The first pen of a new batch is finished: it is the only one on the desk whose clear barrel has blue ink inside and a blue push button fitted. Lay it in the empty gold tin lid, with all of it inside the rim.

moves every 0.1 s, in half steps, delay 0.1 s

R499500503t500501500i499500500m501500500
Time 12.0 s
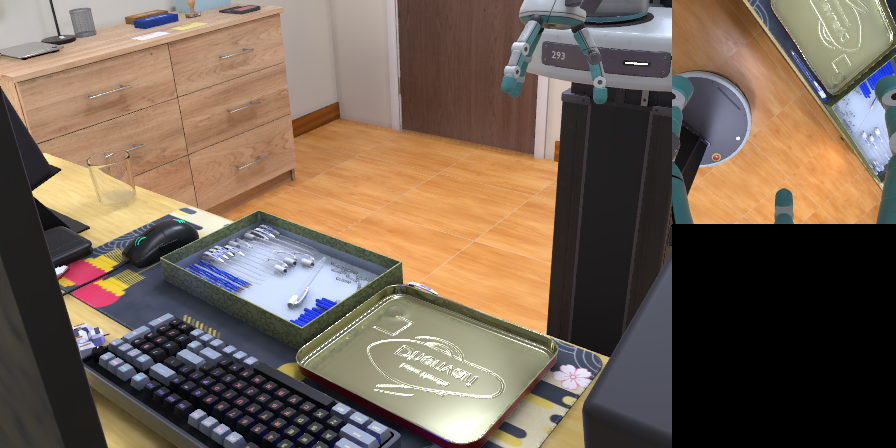C527 R555565458481594470406492533120t500431623i559534623m441534623e582463500

R496504501500502500500t500512500i490494500m510494500
R491510499497508499500
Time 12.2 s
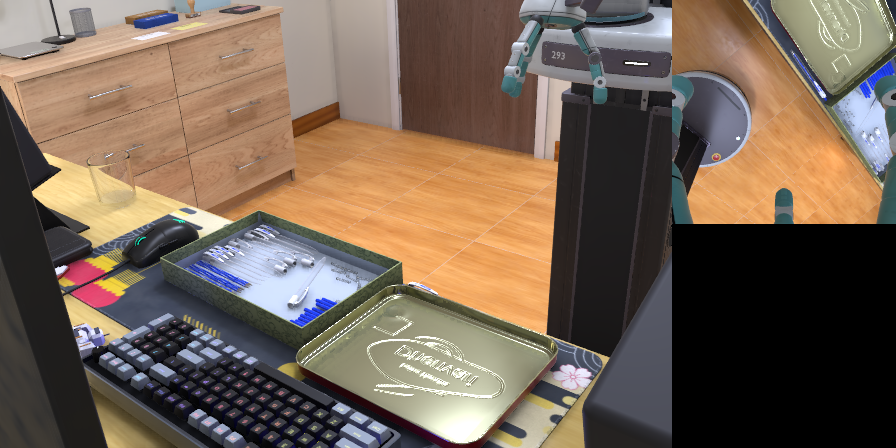C527 R555565458481594470406492533117t500435624i556532624m444532624e581463500

R484518495495516497500t500510499i491495499m509495499
R477528493492522496500t500506499i491495499m509495499
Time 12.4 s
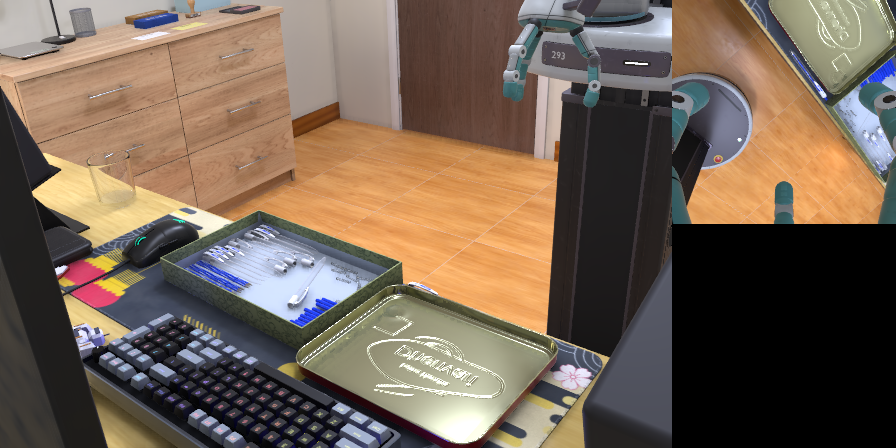C527 R554567457481593470408493538100t500443623i549528623m451528623e580464498

R472538492491526497500t500506500i490494500m510494500
R468546492488532496500t500505500i489494500m511494500
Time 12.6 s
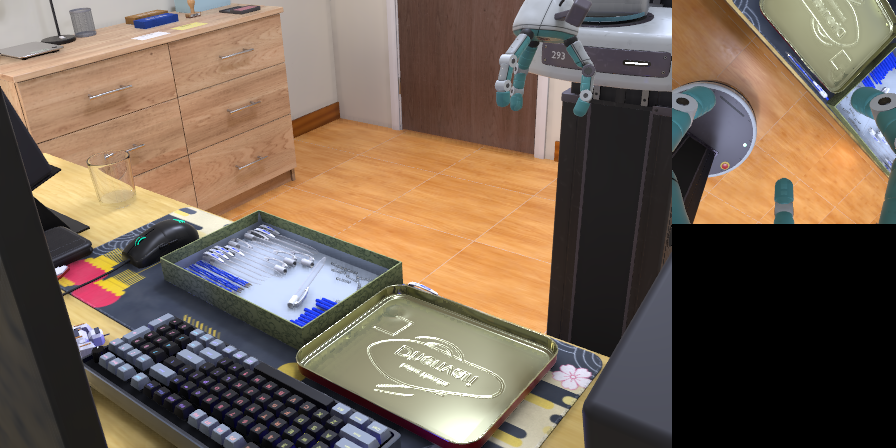C527 R551572456479593469413496549086t500448623i542524623m458524623e577466494

R464550493488536496500t500506500i489494500m511494500
R464554493487536494500t500507500i490494500m510494500
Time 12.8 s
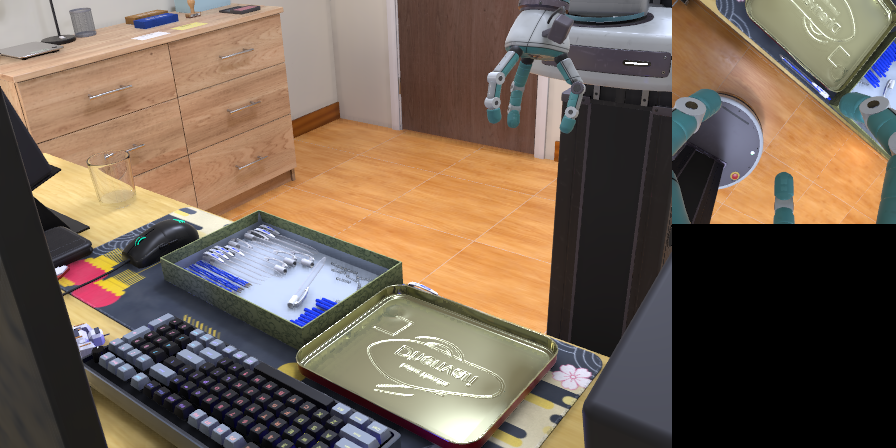C527 R547577455476592468420500560074t500452623i535520623m465520623e572469489

R465556495487536494500t500508500i490494500m510494500
R465560497485536494500t500509500i490494500m510494500
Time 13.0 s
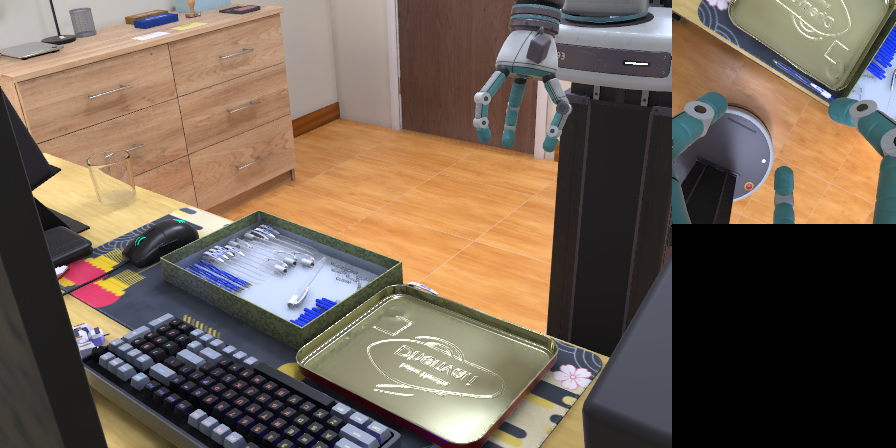C527 R544583454475591467428505569062t500457623i530517623m470517623e567474484

R464564499485536494500t500509500i490494500m510494500
R465570501487536494500t500512500i489494500m511494500
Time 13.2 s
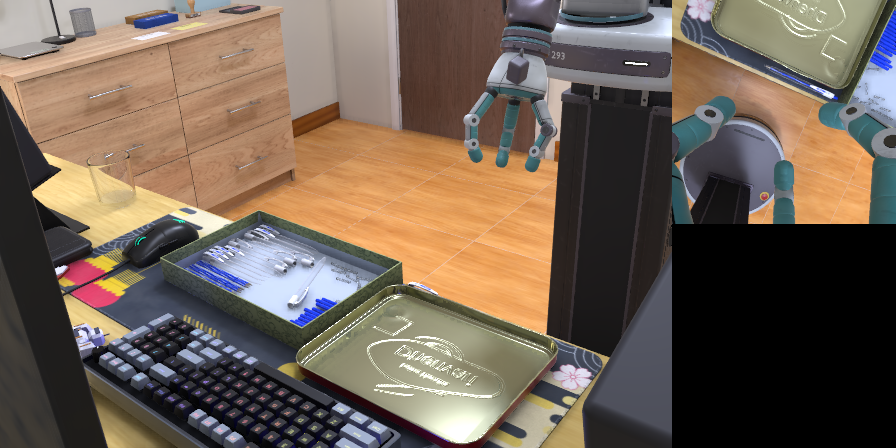C527 R541588453473590466435509576052t500461623i525515623m475515623e562480480

R467578503487536494500t500512500i495497500m505497500
R467586503487536494500t500512500i495497500m505497500
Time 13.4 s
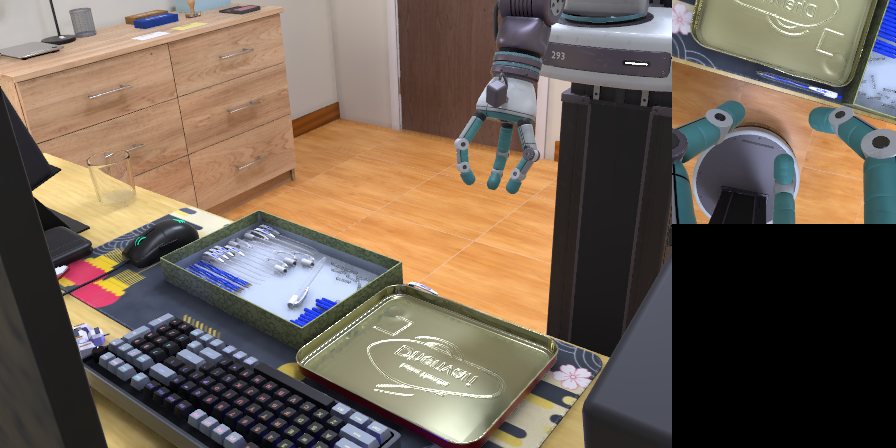C527 R538596453471589466446514583039t500469623i520512623m480512623e557488476

R470590504487530494500t500507500i498499500m502499500
R474588504490524495500t500508497i486492494m514492494
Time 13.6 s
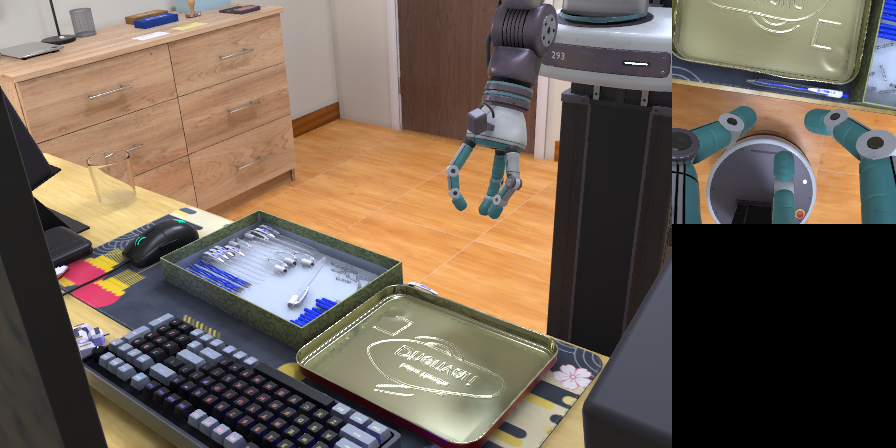C527 R534607453469588465458520588031t500476623i518510623m482510623e552498472

R482578502492516496500t500505500i499499500m501499500
R485566501495510497500t500509497i490494495m510494495
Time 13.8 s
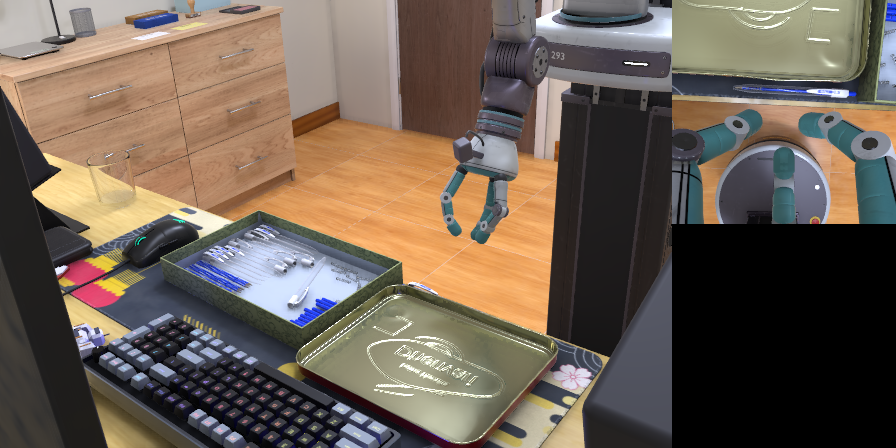C527 R532615453468588465463522590020t500480622i513507621m487507621e548506470

R490550501497506499500t500516494i484491490m516491490
R494534502t500499501i505503502m495503502
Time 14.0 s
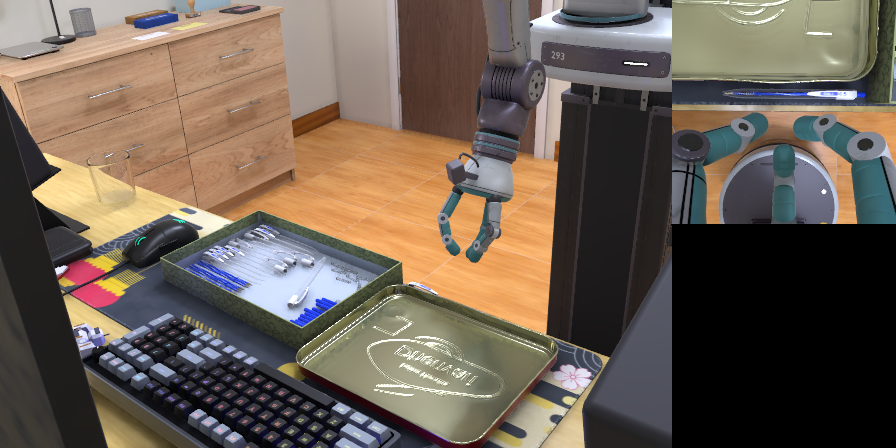C527 R531620453467588465465523591002t500489619i505503617m495503617e546512469

R499518503
R499508503
